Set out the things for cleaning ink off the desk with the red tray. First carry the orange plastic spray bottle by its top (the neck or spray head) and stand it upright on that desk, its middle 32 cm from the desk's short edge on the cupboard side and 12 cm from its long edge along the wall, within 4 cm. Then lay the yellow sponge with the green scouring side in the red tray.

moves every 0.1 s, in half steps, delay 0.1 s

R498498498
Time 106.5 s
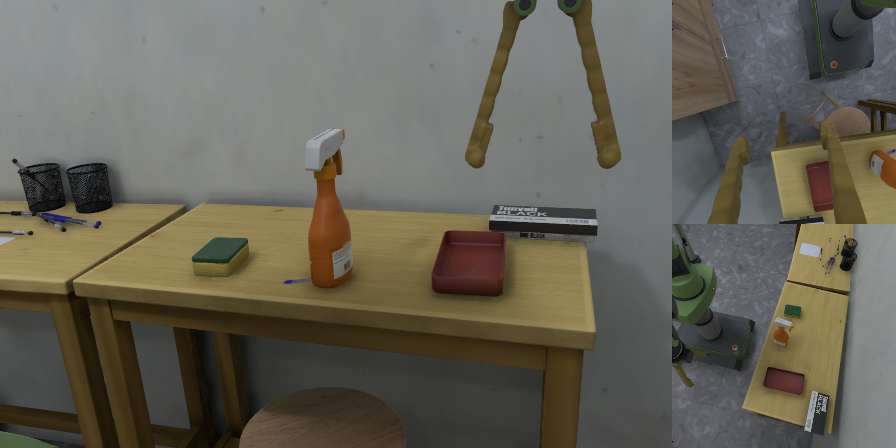C519 R543536387500600500404500527096e421414342

R494498506
R485496521500502500500
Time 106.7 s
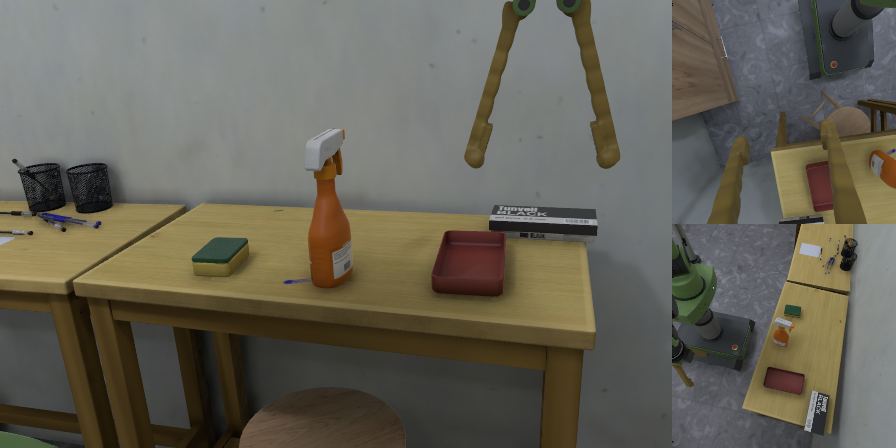C519 R543536387500600500404500527096e421414342

R472496545500504500500
R459494564500504500500
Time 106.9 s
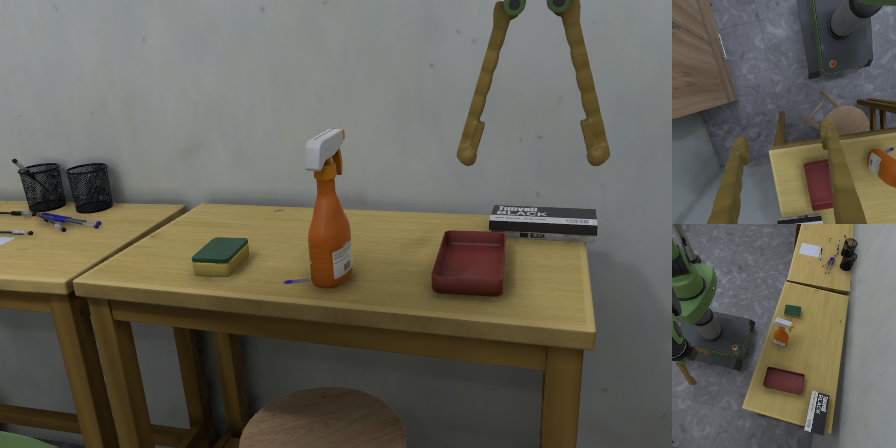C519 R541536390500600500404500528096e421413342

R451494578502506500500
R445492586502506500500
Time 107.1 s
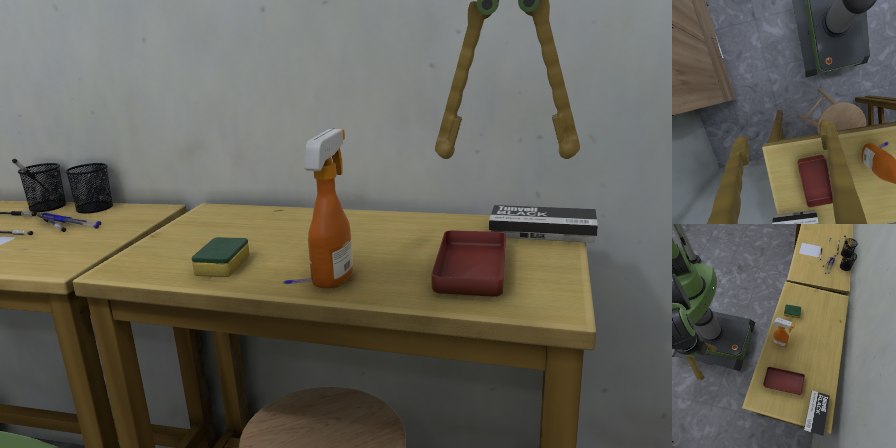C519 R536536398500600499404500530096e419413342

R442492590502506500500
R442492592502506500500
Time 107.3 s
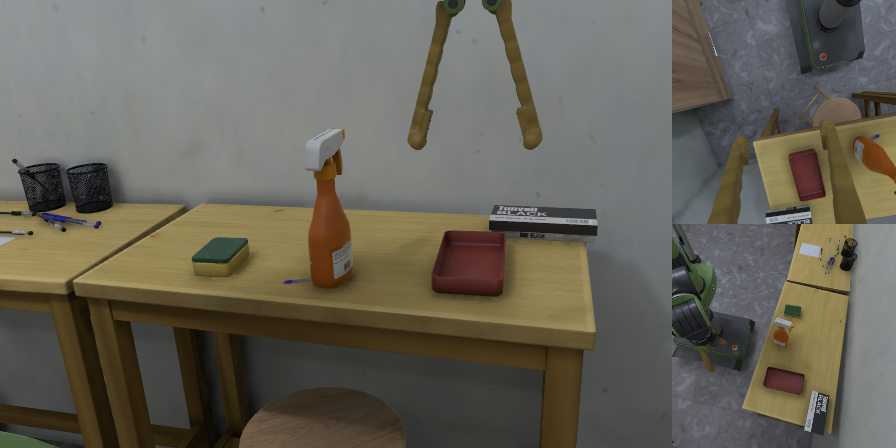C519 R530535407501600499405501532096e417413342

R444492592502506502500
R444492592502506502500
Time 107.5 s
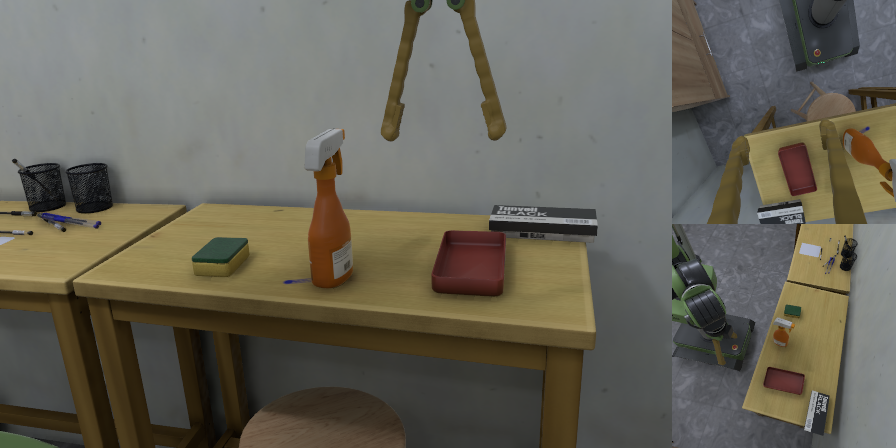C519 R524534416501600499406501534096e415413343

R442494592504506502500
R442492592504506502500
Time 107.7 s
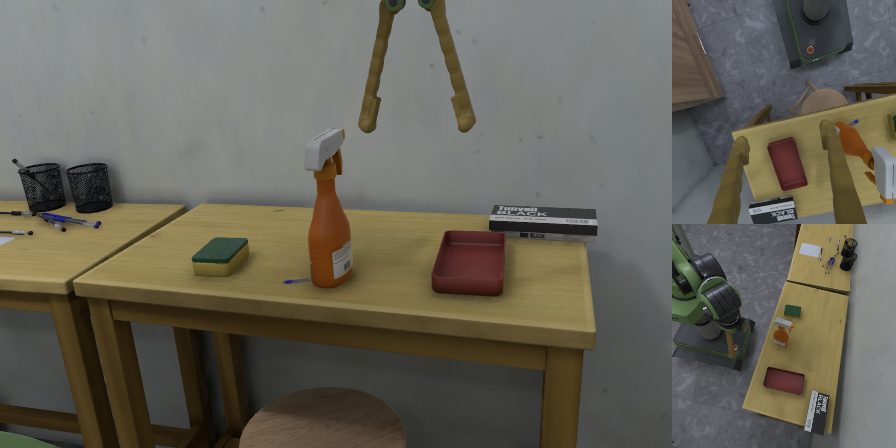C519 R518534426501600499407501536096e415413344

R442492592502506502500
R444492594502506500500
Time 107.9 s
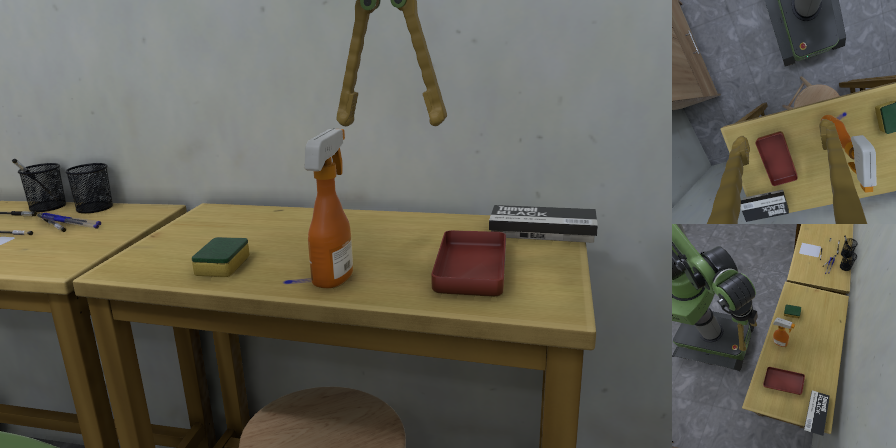C519 R512533436500600499407501538096e415413345

R442492592504506500500
R442492592504506502500
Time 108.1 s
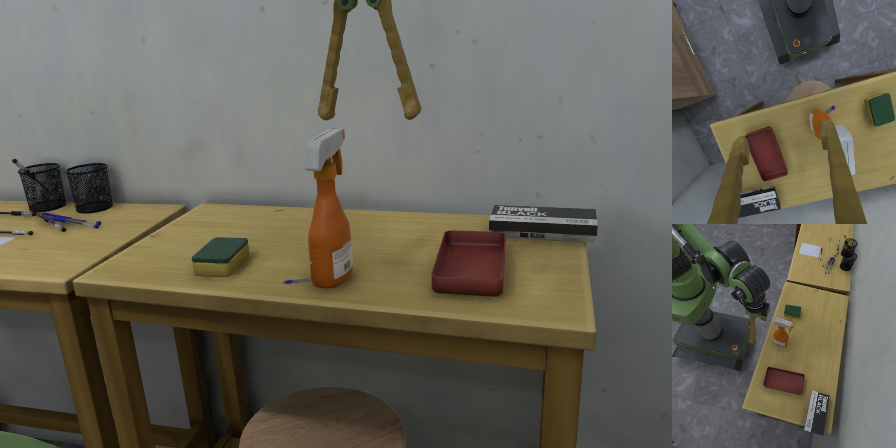C519 R506533445501600499408501540096e415413347

R446492590502506502500
R449494584502506502500
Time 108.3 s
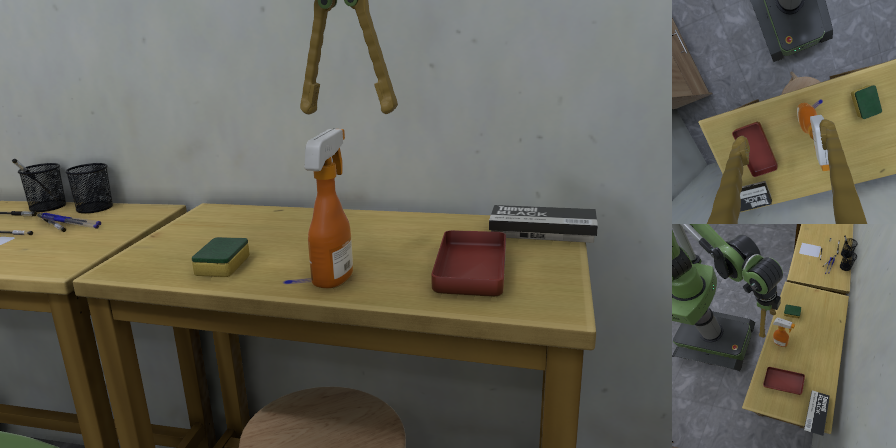C519 R500532455501600499409501542096e416414350

R457494566
R470494547504504502500
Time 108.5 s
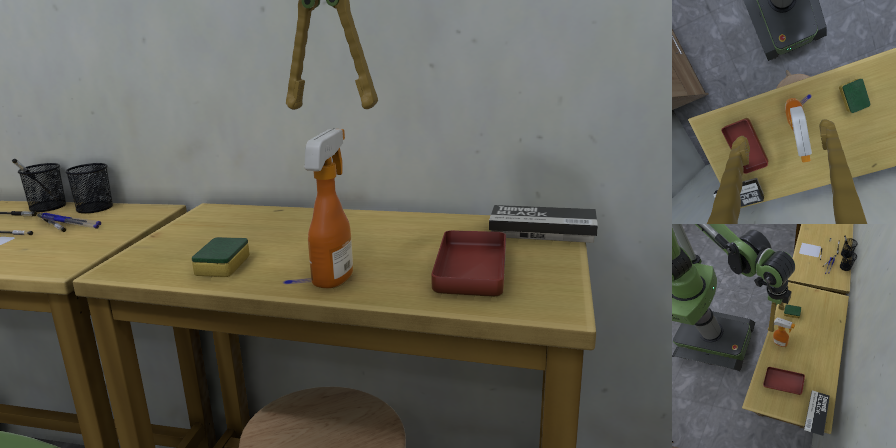C519 R494532463500600499410501544096e417414353

R483496527
hold
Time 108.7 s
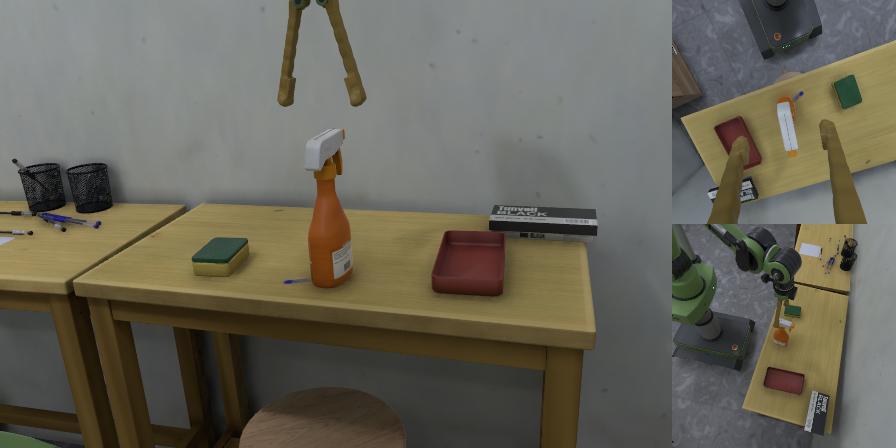C519 R492531468500600500411500545096e417414355

hold
R500496498500500500500
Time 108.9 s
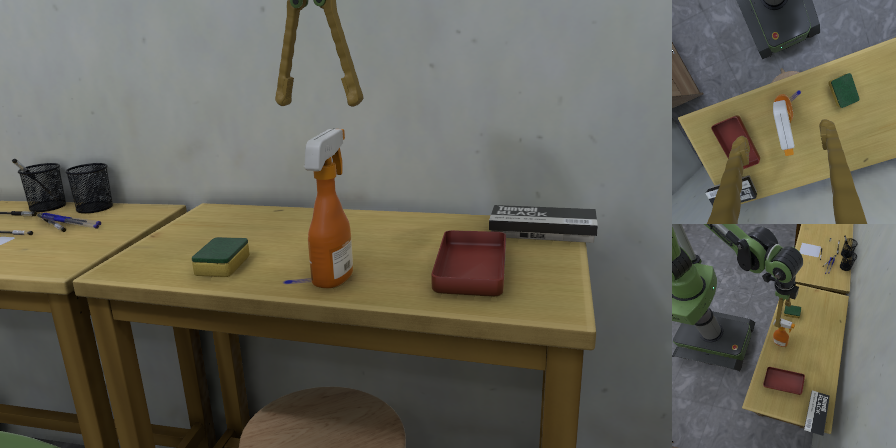C519 R491531469500600500411500545096e417415356

hold
hold
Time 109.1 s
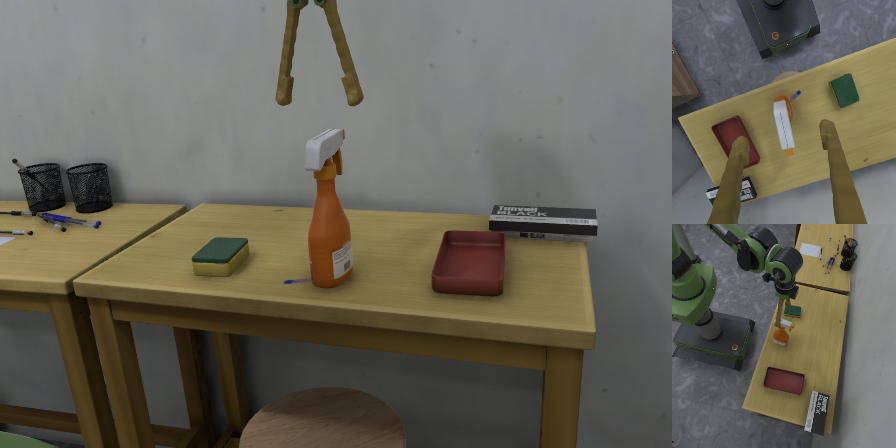C519 R491531469500600500411500545096e417415356

R500506498
R500520498500500500485
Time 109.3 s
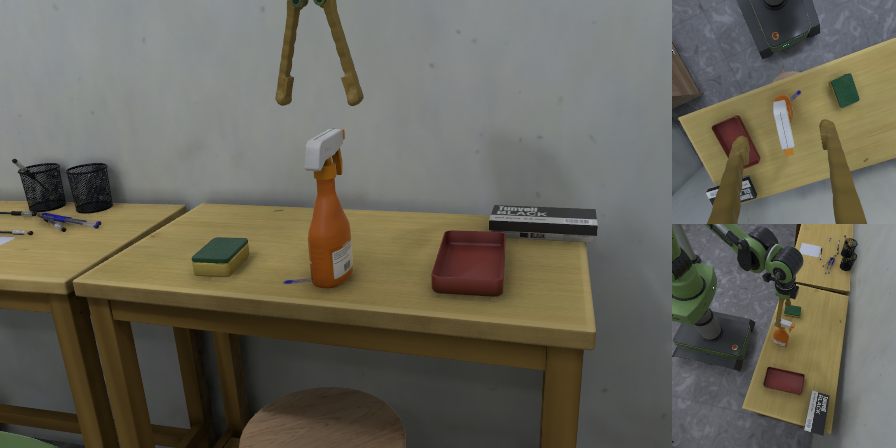C519 R491531469500600500411500545096e417415356

R500540500
R500556500500500500468
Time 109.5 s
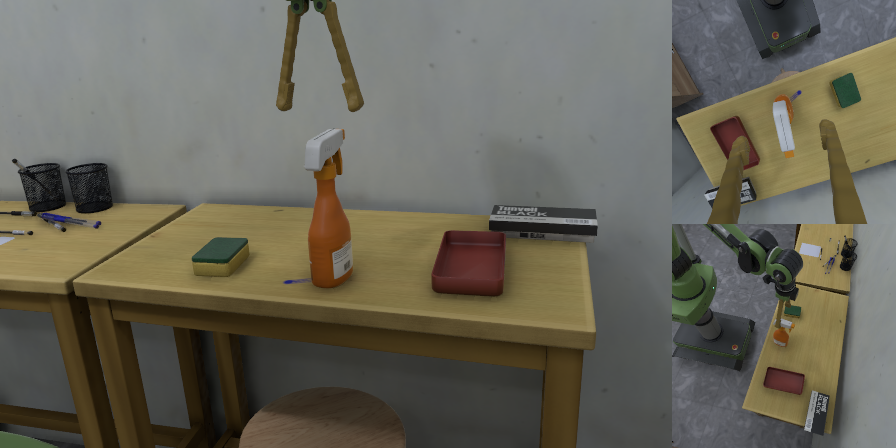C519 R491534469500600500411500545094e418415357

R500558500
R500552498500500500473
